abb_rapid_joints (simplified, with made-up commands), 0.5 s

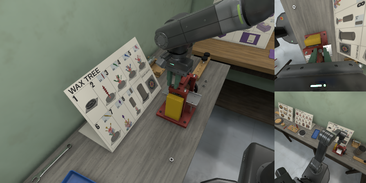R joints 9 29 92 0 59 88, 496 -131 180, 0 0 -100, 99 -12 0, 20. Torso joints 454. Camera 327 355 626, 42 -59 -69, -84 -54 -5
MoveAbsJ [8.5,29.4,91.7,0.2,59.0,88.2], v10, fine, tool0;
g_MoveTo 20.1;
Set_torso [454.3];

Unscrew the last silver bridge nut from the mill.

MoveAbsJ [8.4,29.4,91.9,-0.1,58.6,137.0], v10, fine, tool0;
